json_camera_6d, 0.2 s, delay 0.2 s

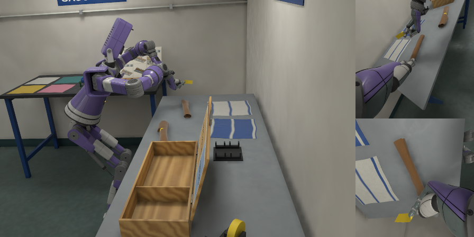R 40 -234 2191, 79 -12 60, -14 92 37, 0, tips 7 53 120, 20 33 118, 6 47 63, -10 43 55. L -158 -321 2434, -9 87 49, -76 -38 53, 30, tips 55 -104 74, 27 -143 97, 5 -153 102, -18 -145 97. Base. Camera 1628, -6 -93 -37
{"right": {"position": [0.040, -0.234, 2.191], "rotation": [0.594, 0.382, -0.708, -0.143, 0.916, 0.375], "gripper": 0.000, "thumb": [0.007, 0.053, 0.120], "index": [0.020, 0.033, 0.118], "middle": [0.006, 0.047, 0.063], "ring": [-0.010, 0.043, 0.055]}, "left": {"position": [-0.158, -0.321, 2.434], "rotation": [-0.648, 0.320, -0.691, -0.756, -0.380, 0.533], "gripper": 0.030, "thumb": [0.055, -0.104, 0.074], "index": [0.027, -0.143, 0.097], "middle": [0.005, -0.153, 0.102], "ring": [-0.018, -0.145, 0.097]}, "base": [0.000, 0.000, 0.000]}

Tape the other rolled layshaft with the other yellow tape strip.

{"right": {"position": [0.048, -0.224, 2.185], "rotation": [0.420, 0.611, -0.671, -0.218, 0.785, 0.579], "gripper": 0.000, "thumb": [0.018, 0.075, 0.110], "index": [0.023, 0.021, 0.109], "middle": [0.006, 0.044, 0.063], "ring": [-0.010, 0.044, 0.055]}, "left": {"position": [-0.158, -0.321, 2.434], "rotation": [-0.648, 0.320, -0.691, -0.756, -0.381, 0.533], "gripper": 0.029, "thumb": [0.055, -0.104, 0.074], "index": [0.027, -0.143, 0.096], "middle": [0.004, -0.153, 0.102], "ring": [-0.018, -0.145, 0.097]}, "base": [0.000, 0.000, 0.000]}
